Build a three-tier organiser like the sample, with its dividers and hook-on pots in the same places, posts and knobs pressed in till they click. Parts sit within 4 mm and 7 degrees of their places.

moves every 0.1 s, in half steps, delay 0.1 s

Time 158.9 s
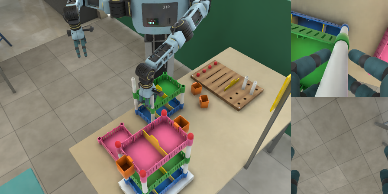C547 R396705536500600500520500402111t519434631i519566631m481566631r481434631e391665611 L491737458504600507443508418021t518519630i519482630m481491628r481509628e535670514

L504442501m500488502r500512502
L505404504m500493501r500508501
L505374504i500499500m500496501r500504501
L510352506502498501500
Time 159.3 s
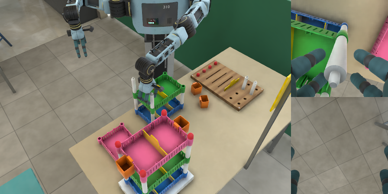C547 R396705536500600500520500402111t519434631i519566631m481566631r481434631e392665611 L491728458504600507443508418035t518526631i519474631m481477630r481523630e538665513

L520348507502492501500
L548356512502478501500m500499500r500501500
L576376515500464500500
L614414520500448500500
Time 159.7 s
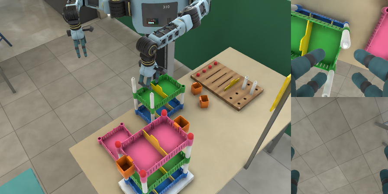C547 R396705537500600500520500402111t519434631i519566631m481566631r481434631e392665611 L494703458503600507447507415036t518526631i519474631m481475631r481525631e543651512

L641456525499434502500
L656498527499426502500
L657524528499424502500e666482520
L654538528502424501500e650492533
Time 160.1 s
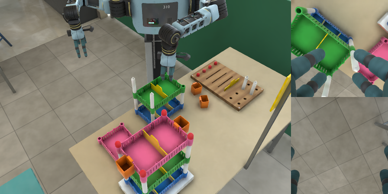C547 R396705536500600500520500402111t519434631i519566631m481566631r481434631e391665611 L518693462499600505485505401036t518526631i519474631m481474631r481526631e571640511

L653542530502424501500e639498544
L653544532501424498500e629504554
L654544538501424498500e622510563
L653546542501424498500e617516572
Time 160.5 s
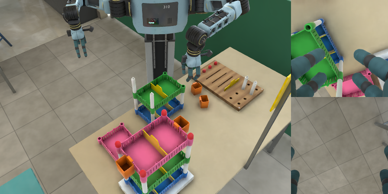C547 R396705536500600500520500402111t519434631i519566631m481566631r481434631e392665612 L541699466496600504524505403036t518526631i519474631m481474631r481526631e597639518

L650546548500424500500e610524580
L648546554500422497500
L644546559500422497500e599554594
L642544565500422497500
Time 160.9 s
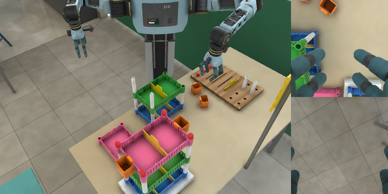C547 R396705536500600500520500402111t519434631i519566631m481566631r481434631e392665611 L570707474495600501569504428036t518526631i519474631m481474631r481526631e617642532

L639546568500422497500e580580607
L638546575500422497500
L634546579503422497500
L632544585503424497500
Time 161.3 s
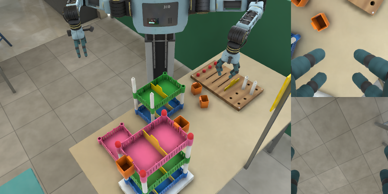C547 R396705536500600500520500402111t519434631i519566631m481566631r481434631e391665611 L593714486496600498594503466036t518526631i519474631m481474631r481526631e632655550

L628544590503424497500
L626544593501424496500
L624546594502424494500
L624548594504424495500e482568611
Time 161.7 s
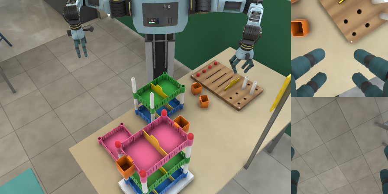C547 R397705536500600500520500402111t519434631i519566631m481566631r481434631e391665611 L615722500498600496599503510036t518526631i519474631m481474631r481526631e637670573

L621552592504426495500e475562602
L609572584503432497500e471552588
L594592572503442497500e474534565
L567606551503460497500e482518543
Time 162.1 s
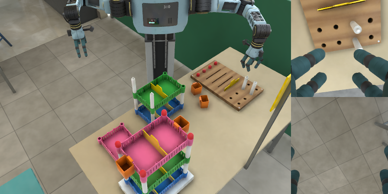C547 R397705537500600500520500402111t519434631i519566631m481566631r481434631e391666611 L635732515500600497586501550036t518526631i519474631m481474631r481526631e633681591

L543604533503476497500e490510521
L520588517e496506505
L508566509
L503538505501498498500
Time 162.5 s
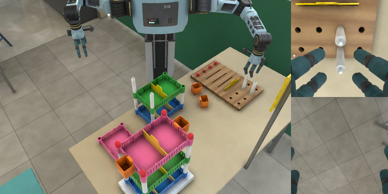C547 R397705537500600500520500402111t519434631i519566631m481566631r481434631e391665611 L642748520501600498578500562036t518526631i519474631m481474631r481526631e631683596

hold
hold
hold
L500500500
L500504500
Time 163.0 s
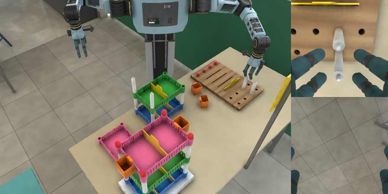C547 R397705537500600500520500402111t519434631i519566631m481566631r481434631e391665611 L643752521502600498578499563036t518526631i519474631m481474631r481526631e631683596

L500524500e505490494
L500548500e511480483
L500574497e517466470
L500590497e520460457
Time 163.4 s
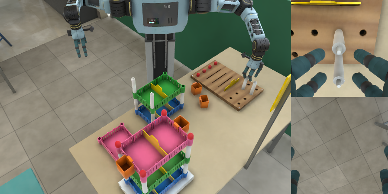C547 R397705537500600500520500402111t519434631i519566631m481566631r481434631e391665611 L643757520502600499578499563036t518526631i519474631m481474631r481526631e632682595

L500594500e522456440
L500590503e520458430
L500572503e513468438
L499552502e508480447
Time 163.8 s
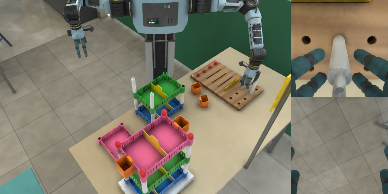C547 R397705537500600500520500402111t519434631i519566631m481566631r481434631e391665611 L643773520502600499578499563036t518526631i519474631m481474631r481526631e636675585

L499528502e503490471
Le502496486
hold
hold
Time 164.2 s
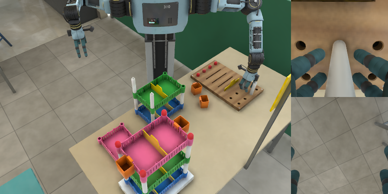C547 R397705536500600500520500402111t519434631i519566631m481566631r481434631e391665611 L643778520502600499578499563036t518526631i519474631m481474631r481526631e637672578

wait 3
L498500499
L497500497
hold
hold
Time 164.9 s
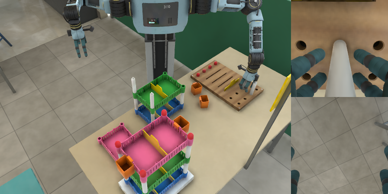C547 R397705537500600500520500402111t519434631i519566631m481566631r481434631e391665611 L642778520502600499578499563036t518526631i519474631m481474631r481526631e637672577

hold
Lt500497500i500503500m500502500r500498500
Lt500488500i500512500m500512500r500488500
Lt500488500i500512500
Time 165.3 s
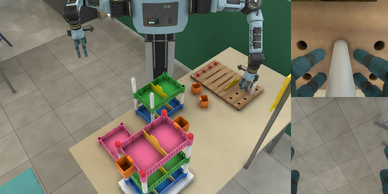C547 R397705537500600500520500402111t519434631i519566631m481566631r481434631e391665611 L642778520502600499578499563032t518524631i519475631m481475631r481525631e637672577

Lt500498500i500503500m500503500r500497500
Lt500496498i500506498m500505498r500495498
Lt500492496i500511495m500509496r500490496
Lt500489495i500515493m500514494r500486494
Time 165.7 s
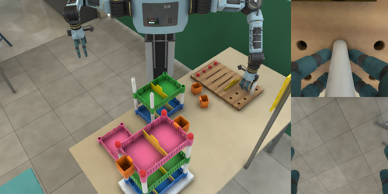C547 R397705537500600500520500402111t519434631i519566631m481566631r481434631e391665611 L642778520502600499578499563018t518517631i519483631m481483631r481517631e637672577

Lt500490496i500513494
Lt501490496i500514494m500507497r500493497
Li500514495m500504499r500496499
Lt500490497
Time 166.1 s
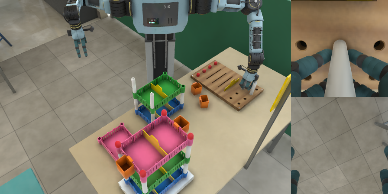C547 R397705537500600500520500402111t519434631i519566631m481566631r481434631e391665611 L642778520502600499578499563014t519516630i519485630m481494626r481506627e637672577

hold
hold
L499482502
L497458500e500494528
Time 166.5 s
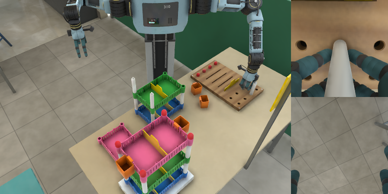C547 R397705537500600500520500402111t519434631i519566631m481566631r481434631e391665611 L642778520502600499578499563014t518516631i519485630m481494627r481506627e637672577

L484424497499506502500e497488547
L464396496500514500500
L430396490500528500500
L395416485501542498500
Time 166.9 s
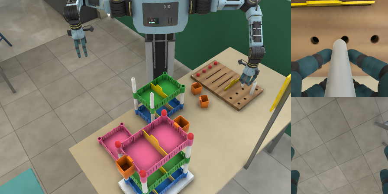C547 R397705537500600500520500402111t519434631i519566631m481566631r481434631e391665611 L639765519502600498581500559014t518515630i519485630m481494627r481506627e636671584

L369440478500552500500
L354452474500558500500
L349458474500560500500
L346460478502560501500
